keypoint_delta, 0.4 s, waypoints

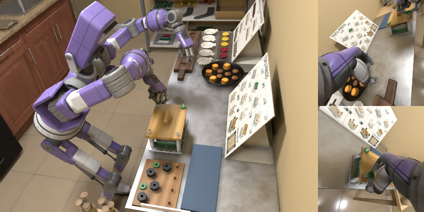R -89 814 969, -16 97 -20, 79 0 -62, 12, tips 17 27 107, 17 65 108, 6 44 68, -10 41 60. L 64 785 1297, 0 100 -1, -52 1 85, 42, tips 15 -18 125, 23 -76 125, 6 -75 126, -10 -40 66. Base. Camera 936, -7 65 76, 99 10 0

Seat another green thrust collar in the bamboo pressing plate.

R501509500504500495497500501t500503499i500497499m500500500r500500500 L500500500498500504503500496t500500500i500500500r500500499 B500500500
